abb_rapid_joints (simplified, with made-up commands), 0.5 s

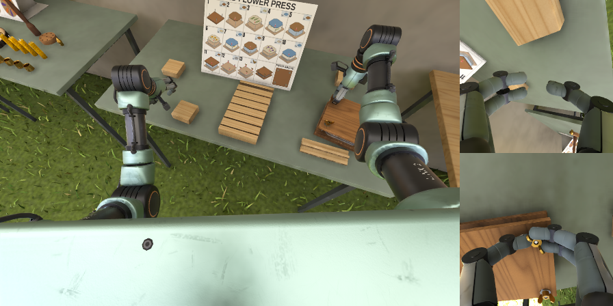R joints 48 22 54 15 -104 24, 617 -438 57, 0 0 -100, 80 -60 1, 3, tips 0 -14 129, 12 -1 127, -12 12 131. L joints 21 -1 101 0 -87 -55, 634 232 86, 58 -1 -82, -47 82 -34, 24, tips 0 22 129, 12 -20 131, -12 -20 130. Torso joints 672. Base. Camera 116 -1 613, 45 -1 -89, -3 -100 0
T_ROB_R: MoveAbsJ [48.0,22.2,54.3,15.0,-103.6,23.8], v10, fine, tool0;
T_ROB_R: g_MoveTo 2.7;
T_ROB_R: Set_thumb [0.0,-13.8,128.5];
T_ROB_R: Set_index [11.5,-0.5,126.7];
T_ROB_R: Set_middle [-11.5,12.4,130.7];
T_ROB_L: MoveAbsJ [21.3,-0.9,101.3,-0.5,-87.3,-54.9], v10, fine, tool0;
T_ROB_L: g_MoveTo 24.2;
T_ROB_L: Set_thumb [0.0,21.5,129.3];
T_ROB_L: Set_index [11.5,-19.9,130.6];
T_ROB_L: Set_middle [-11.5,-19.6,130.5];
Set_torso [671.9];
Set_base [0.0,0.0,0.0];

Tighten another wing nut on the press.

T_ROB_R: MoveAbsJ [47.6,22.4,54.1,15.0,-103.4,26.2], v10, fine, tool0;
T_ROB_R: g_MoveTo 0.0;
T_ROB_R: Set_thumb [0.0,0.6,119.2];
T_ROB_R: Set_index [11.5,-5.0,123.0];
T_ROB_R: Set_middle [-11.5,-8.1,119.1];
T_ROB_L: MoveAbsJ [21.4,-1.0,101.3,-0.6,-87.4,-54.9], v10, fine, tool0;
T_ROB_L: g_MoveTo 24.6;
T_ROB_L: Set_index [11.5,-20.0,130.6];
T_ROB_L: Set_middle [-11.5,-19.9,130.6];
